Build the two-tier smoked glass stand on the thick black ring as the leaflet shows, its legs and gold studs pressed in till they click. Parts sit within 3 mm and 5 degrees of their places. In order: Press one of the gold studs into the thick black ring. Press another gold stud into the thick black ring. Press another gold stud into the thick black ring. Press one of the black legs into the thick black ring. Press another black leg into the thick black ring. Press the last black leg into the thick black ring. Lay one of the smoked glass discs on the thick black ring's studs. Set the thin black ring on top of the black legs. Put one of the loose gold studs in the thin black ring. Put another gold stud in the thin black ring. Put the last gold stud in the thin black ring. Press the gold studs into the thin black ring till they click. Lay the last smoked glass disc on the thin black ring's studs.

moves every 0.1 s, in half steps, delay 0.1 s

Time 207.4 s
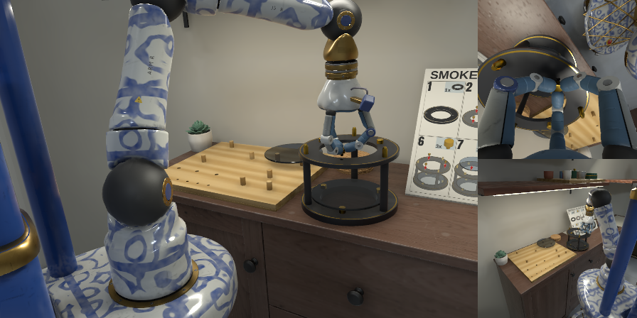C519 R549575449500600500403500523008t500489632i511507632m489506632e470494443

R500514500
R500514500
R500510500
hold
hold
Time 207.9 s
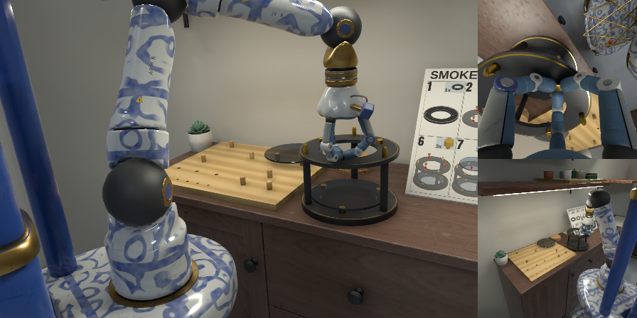C519 R549578449500600500403500523008t500489632i511507632m489507632e471495444

Rt500513489i480488482m520489482
Rt500499500i499500500m501500500
Ri501500500m499500500
Rt500498500i501501500m499501500
Rt500498500i502501500m498501500
Rt500497500i502501500m498501500
Rt500493500i506504500m494503500
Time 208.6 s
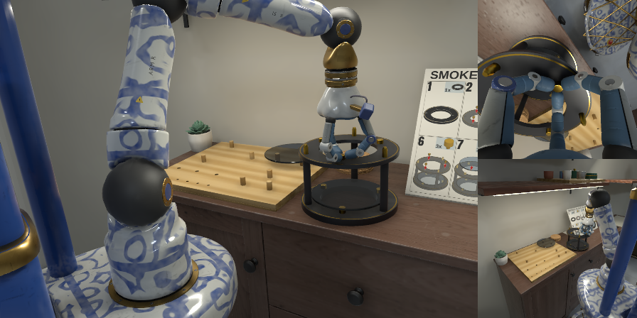C519 R549578449500600500403500523013t500486632i513508633m488507633e471495444

Ri505503500
Rt500496501i503502500m496502500
hold
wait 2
R500484500
R500466500
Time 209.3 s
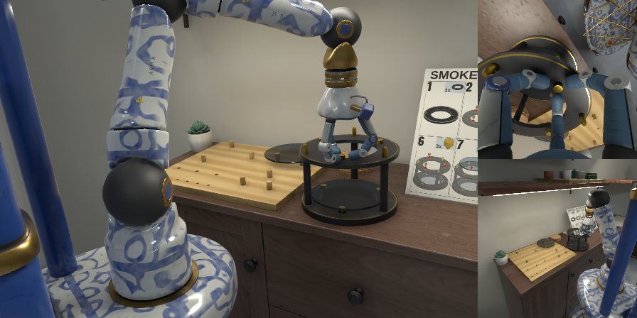C519 R549578449500600500403500523024t500480633i517510633m483510633e470495443

R502452502
R504450504500504500500t500497500i502501500m498501500
R503466506500516500500t500492500i507504500m493504500
R501486506500530500500t500487501i512506502m489507502
R503498508500538502500t500486506i515508509m485509509
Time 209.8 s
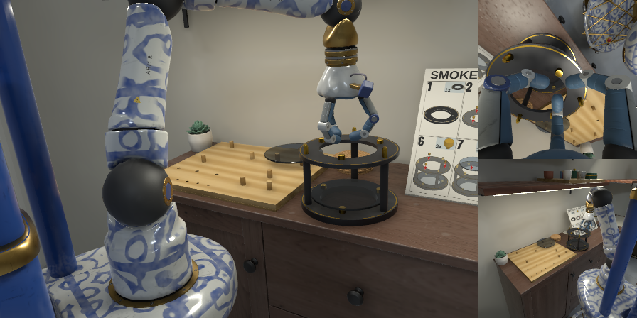C519 R550568450500600500404500528029t500477633i519511633m481511633e469494442

R505498511500540500500t500484513i516509514m484509514
R507498513500540500500t500483512i516510511m483509511
R504496515500538500500t500482508i516509506m484509506
R506498517500538500500t500483502i516509501m484509501
R508500517500540500500t500482500i516509500m484509500
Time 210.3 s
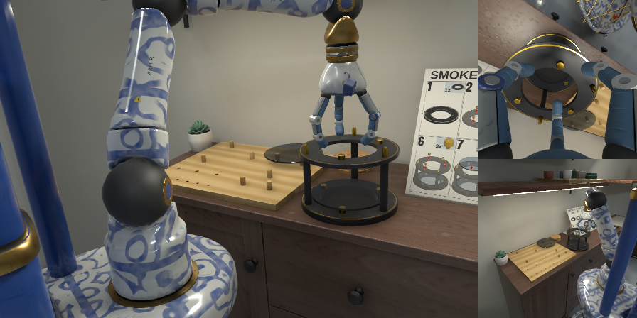C519 R551567453500600500422500562085t500450647i544525647m456525647e470498449

R508500517500540500500t500486499
R506500517502538500500t500491500
R506500517502538500500
R506500517500538500500
R508502517500538500500
